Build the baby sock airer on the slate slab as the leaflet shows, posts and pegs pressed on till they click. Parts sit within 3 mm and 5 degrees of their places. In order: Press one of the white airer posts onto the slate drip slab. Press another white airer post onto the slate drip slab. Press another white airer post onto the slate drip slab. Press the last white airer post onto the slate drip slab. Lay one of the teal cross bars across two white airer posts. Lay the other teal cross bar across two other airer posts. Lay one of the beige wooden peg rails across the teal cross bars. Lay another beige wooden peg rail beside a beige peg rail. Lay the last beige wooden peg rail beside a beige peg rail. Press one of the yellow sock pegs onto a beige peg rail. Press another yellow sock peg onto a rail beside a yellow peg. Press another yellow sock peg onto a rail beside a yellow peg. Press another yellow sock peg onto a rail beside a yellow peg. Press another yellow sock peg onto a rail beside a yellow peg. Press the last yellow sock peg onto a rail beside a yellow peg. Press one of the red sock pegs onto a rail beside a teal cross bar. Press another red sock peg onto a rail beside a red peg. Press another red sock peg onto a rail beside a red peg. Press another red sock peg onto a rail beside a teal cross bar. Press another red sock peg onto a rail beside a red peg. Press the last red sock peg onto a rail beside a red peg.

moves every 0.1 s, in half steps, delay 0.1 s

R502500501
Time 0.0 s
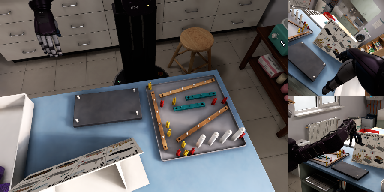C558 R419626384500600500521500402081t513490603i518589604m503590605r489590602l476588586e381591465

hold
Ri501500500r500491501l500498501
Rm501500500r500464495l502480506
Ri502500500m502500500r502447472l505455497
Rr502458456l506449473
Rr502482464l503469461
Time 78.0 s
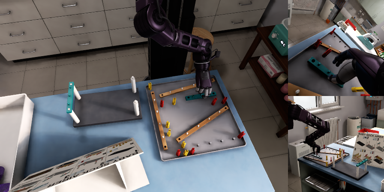C558 R558693375500600498516498401030t512518604i520560605m505561605r492533555l482533550e500609390

R499548502t500505500i500495500m500495500e495542528
R499534502t500504500i500495500m500495500e495532524
R500518500500500500500t500504500i500495500m500495500
Rt500504500i500495500m500494500
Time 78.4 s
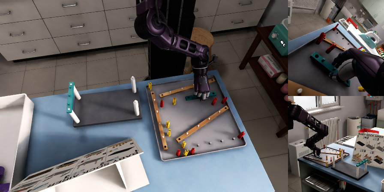C558 R558700375500600499517499401018t513523605i520553605m505554606r492533555l482533550e500616394

Rt500504500i500495500m500494500
R501500503t500502499i500499499m500499499
Rt501507498i499498499m500498498r500501499l500500499
Rt501508498r500500497l500500498
Ri499497499m500497499
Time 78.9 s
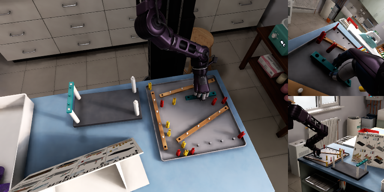C558 R558700375500600499517499401015t513525604i520552605m506552605r492534554l482533549e500616395

Ri500496499m500496499l500500498e490512509
R504500502r500500498l500500498e475530524
Rr500500498e466546542
Rl500500498e466552551
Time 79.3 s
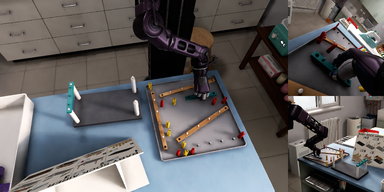C558 R559700375500600499517499401014t513525604i520552605m506552605r492533551l482533546e497621398

Re470552557
Rr500501499l500501499e476550559
Re483548562
Re490546567
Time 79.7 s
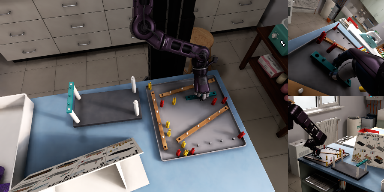C558 R558700375500600499517499401014t513525605i520552605m506552605r492534550l482534545e492630410

Re495544569
Rr499501499l500500499e504540571
R502500501e510538571
Re517534574
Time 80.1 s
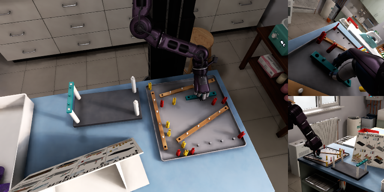C558 R558700375500600499517499401014t513525605i520552605m506552605r491535549l482534544e493638423

R499492502e514526560
R499478502e504512532
R500454500
R496432498500498500500
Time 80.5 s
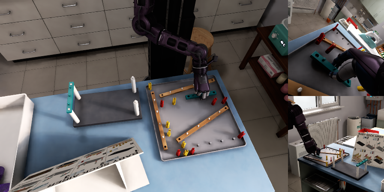C558 R558696376500600499517499401014t513525605i520552605m506552605r491535549l482534544e494641430

R484416498500490500500
R465408496500478500500
R446412495500466500500
R434426493500460500500e398456465
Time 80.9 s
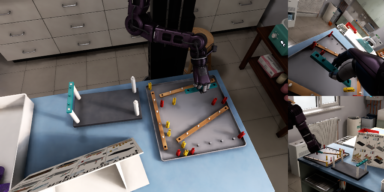C558 R552680375501600498529498404014t513525605i520552605m506552605r491535549l482534544e483638427

R432442492500460500500e397448467
R432454492500458500500
R432462492502458501500
R432468492502458501500
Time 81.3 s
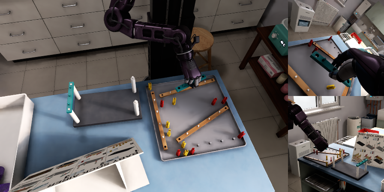C558 R539670373501600498554498416014t513525605i520552605m506552605r491535549l482534544e464628421

R430472491502460501500
R430476491501458498500
R431480494501458498500
R430482491500458500500
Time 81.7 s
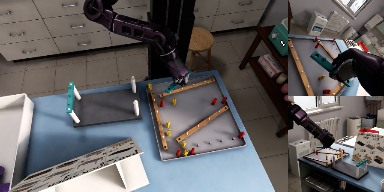C558 R525665372501600499575498434014t513525605i520552605m506552605r491535549l482534544e449614419

R432484492502460501500
R432486492502460501500
R430488491500460500500
R430490491500458500500
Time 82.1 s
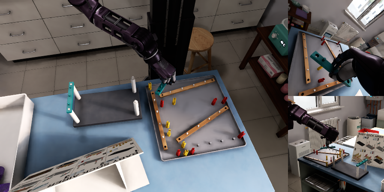C558 R511663370501600499590499456014t513525605i520552605m506552605r491535549l482534544e440601419

R432494492500460500500
R434496493500458500500
R431498494502458501500
R432500492500458500500
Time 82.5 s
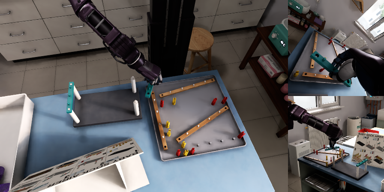C558 R498662368501600500598499481014t513525605i520552605m506552605r491535549l482534544e437596420

R434504493500458500500
R438512494500460500500
R448518496500466500500
R467520497500478500500
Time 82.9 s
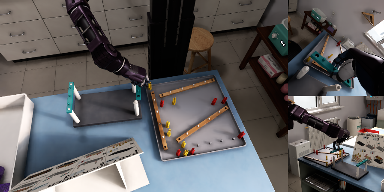C558 R485664367502600500600498507014t513525605i520552605m506552605r491535549l482534544e438597419

R483516500500488500500
R496510500
hold
hold
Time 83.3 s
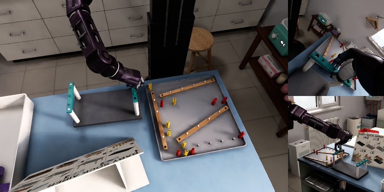C558 R483666366502600500599498512014t513525605i520552605m506552605r491535549l482534544e439598418

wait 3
R501500503
R501504503
R501508503
R504510502
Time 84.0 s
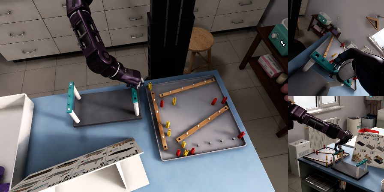C558 R483667367502600500599498512014t513525605i520552605m506552605r491535549l482534544e439599418

R504510502
R504510502
R502510501
R502510501
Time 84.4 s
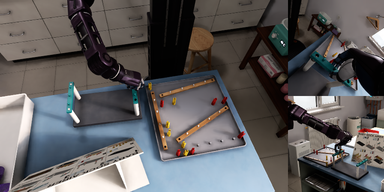C558 R483669367502600500599498512014t513525605i520552605m506552605r491535549l482534544e440600418

R501510503
R501508503
R502508501
hold
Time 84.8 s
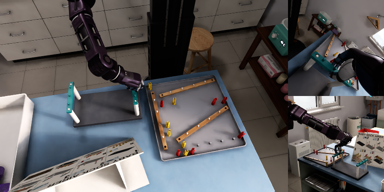C558 R483671367502600500599498512014t513525604i520551605m506552605r491535549l482534544e440601418

R502498501
hold
hold
hold
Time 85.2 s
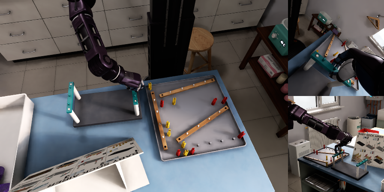C558 R483671366502600500599498512015t513524605i520552606m506552606r491535549l482534544e440601418

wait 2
Ri499498500
R502498501t500503500i500499500m500499500
Rt500499500i500501500m500501500
R502496501t500497500i500503500m500503500
R502492501t500495500i500505500m500505500
R504484502t500493500i500508500m500508500r500500502l500500501
R503466503t500496500i500506500
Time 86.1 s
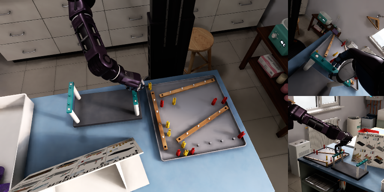C558 R483669366502600500599498512025t513519605i520557606m506557606r491535549l482534544e440600418

R505446504499504502500l501499504
R515422506499510502500r500500502
R529410509500518500500l500500503
R545420516500528500500r500500502l500500501
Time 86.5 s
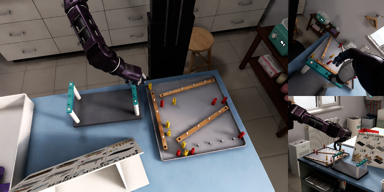C558 R485657367501600500600499506031t513517605i520561606m506561606r491535552l482533548e436594420

R560442522500536500500l500500502
R570472524500542500500r500500502
R570496524501544498500
R570516524501544498500
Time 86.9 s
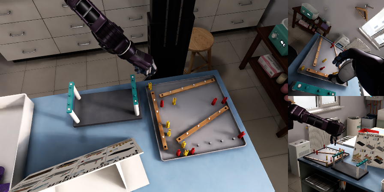C558 R497650371500600499598500481031t513517605i520561606m506561606r491535554l482533550e433590423

R570526524501544498500r500499501
R572534525501544498500
R571542527500544500500
R571550527498544499500
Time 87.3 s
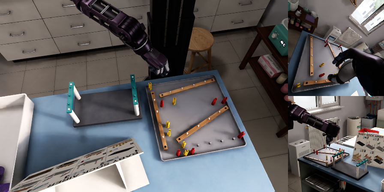C558 R510656376501600500589499454031t513517605i520561606m506561606r491534555l482533550e436597422

R570552524498544499500
R571556522498546499500
R569560522500546500500
R570566524500546500500
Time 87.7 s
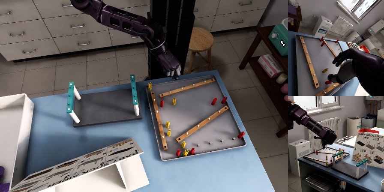C558 R523667380501600499571499430031t513517605i520561606m506561606r491534555l482533550e446614424

R568570523497544501500
R570576524497544501500e589592541
R568576523499544502500e593580542
R562574523499540502500
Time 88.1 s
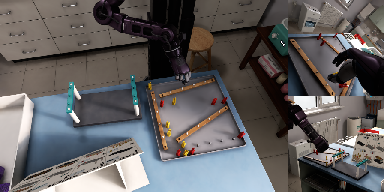C558 R536680385501600499548498412031t513517605i520561606m506561606r491534555l482533550e462631431

R551568519499532502500
R536552512499522502500
R523538507500514500500
R511520505
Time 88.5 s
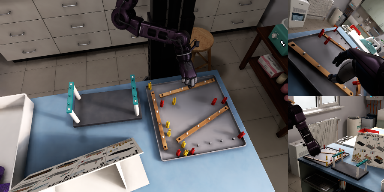C558 R544691387500600499532499405031t513517605i520561606m506561606r491534555l482533550e474639437

hold
hold
hold
R502524501t500506500i500494500m499494500
R502546501
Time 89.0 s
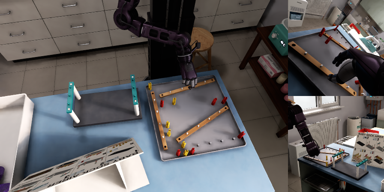C558 R544692387500600498532498405031t513518605i520560606m506561606r491534555l482533550e475640438

R502552501t500506500i500493500m500494500
R502536501t500505500i500493500m500494500
R502518501t500505500i500493500m500494500
Rt500505499i500493499m500494499
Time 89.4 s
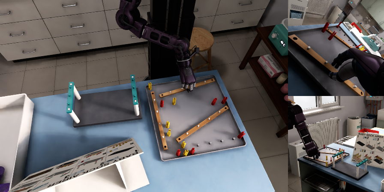C558 R544700388500600499532499405015t513525605i520552606m505553606r491534555l482533550e477641439

Rt500502499i500497499m500498499
Rt500506498i499496498m500497498r500500499l501500499
Rt500507498r500500497l500500498
Rm500498499
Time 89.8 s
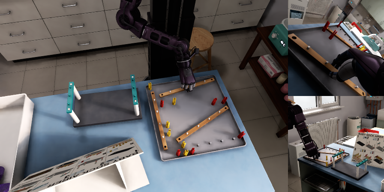C558 R544701388500600499532498405013t513525605i520550605m505550605r491534554l482533549e477641439

Rl500500498
Rr500500498l501500498
hold
R503502497
hold
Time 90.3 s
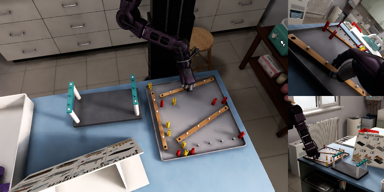C558 R544701387500600499532498405013t512525604i520550605m505551605r491534551l482533546e477641439

hold
hold
R501486498
R501466498
R501438498e481492488
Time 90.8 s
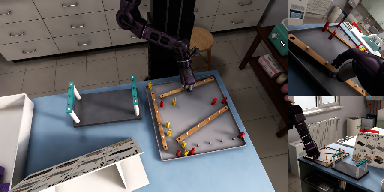C558 R544698387500600498532498405013t512525604i520550605m505551605r491534551l482533546e477640439

R498418499500502500500t502507498r500501499l500501499e479488483
R487402495e470484479
R474392489e464480477
R454392481499502502500e453472472
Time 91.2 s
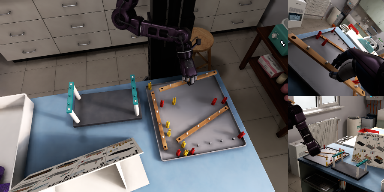C558 R542681386501600498531498405013t513525604i520550605m506551605r491535550l482534546e471638435

R437402474499504502500e442464472
R420416468500506500500e430454476
R410430466500506500500e423446482
R403446463502506501500e418436490
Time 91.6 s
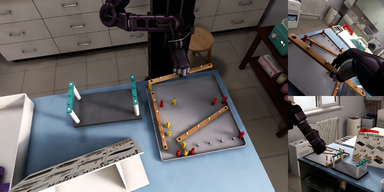C558 R527664381501600498528498404013t513525604i520550605m506551605r491535550l482534546e459630431

R397456460500506500500
R392468458500506500500
R390476457499508502500
R390486457499508502500
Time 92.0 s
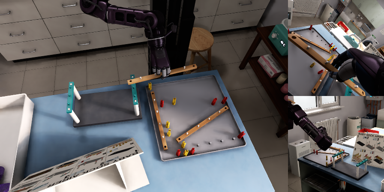C558 R507657373500600498524498403013t513525604i520550605m506551605r491535550l482534546e443615432

R388490457499508502500
R388498457500506500500
R386502456500508500500
R388508457500508500500
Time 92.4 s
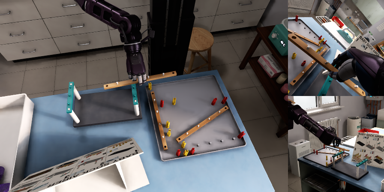C558 R485656364500600498519498402013t513525604i520550605m506551605r491535550l482534546e432601435

R390510457499508502500
R392514458499506502500
R397518460499506502500
R412520466500506500500
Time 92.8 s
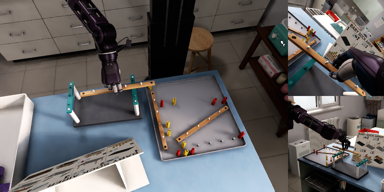C558 R464659356500600498515498401013t513525604i520550605m506551605r491535550l482534546e429593435

R429520473
R453520483500504500500
R472516489
R487510495
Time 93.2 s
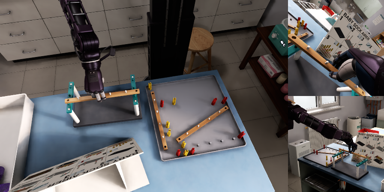C558 R453663352500600498512498401013t513525604i520550605m506551605r491535550l482534546e429593434

hold
R502500501
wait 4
R503498503
hold
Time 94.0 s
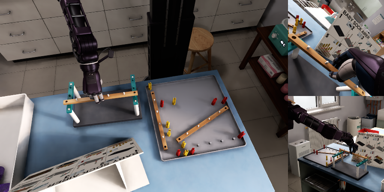C558 R452664352500600498512498401013t513525604i520550605m506551605r491535550l482534546e429593434

hold
hold
hold
R503500503499502502500
R503502503
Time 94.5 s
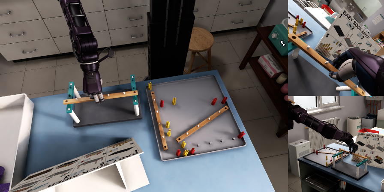C558 R452663352500600498512498401013t513525604i520550605m506551605r491535550l482534546e429593434

R503506503
R502508501
R502510501
R502510501
